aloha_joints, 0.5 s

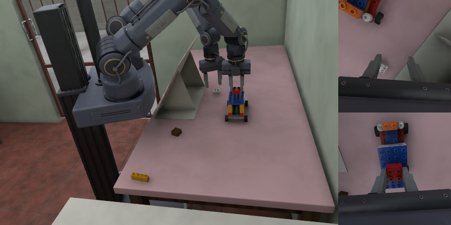R joints -5 56 9 88 -39 47 -31, 518 -99 872, 0 0 -100, 94 -33 0, 30. L joints -13 58 4 100 -42 35 -32, 453 60 837, 0 0 -100, -99 -10 0, 53. Torso joints 573. Base. Camera 213 -1149 1417, 1 87 -50, 99 -9 -14
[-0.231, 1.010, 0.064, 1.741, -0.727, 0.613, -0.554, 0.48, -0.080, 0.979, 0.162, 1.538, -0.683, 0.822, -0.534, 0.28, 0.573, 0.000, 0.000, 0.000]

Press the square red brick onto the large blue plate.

[-0.232, 1.014, 0.064, 1.738, -0.727, 0.613, -0.554, 0.48, -0.081, 0.983, 0.161, 1.536, -0.685, 0.818, -0.534, 0.00, 0.573, 0.000, 0.000, 0.000]
